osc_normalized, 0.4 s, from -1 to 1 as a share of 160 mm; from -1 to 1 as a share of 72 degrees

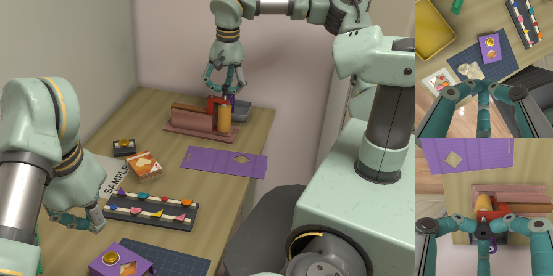R 482 -375 142, -1 0 -100, 96 -28 -1, 20, tips 0 -19 132, 15 9 131, -15 9 132. L 382 256 235, 7 -25 -97, 26 -93 26, 0, tips 0 7 147, 6 -5 147, -7 -4 147. Base. Camera -25 615 744, 41 -72 -56, -86 -50 2

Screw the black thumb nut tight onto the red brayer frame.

[0.003, -0.006, -0.095, 0.000, 0.000, 0.000, 0.93, 0.000, 0.000, 0.000, 0.000, 0.000, 0.000, -0.006, -0.010, 0.000, 0.000, 0.000, 0.000, 0.000, 0.000, 0.000, 1.00, 0.000, 0.000, 0.000, 0.000, 0.000, 0.000, 0.000, 0.000, 0.000, 0.000, 0.000, 0.000]
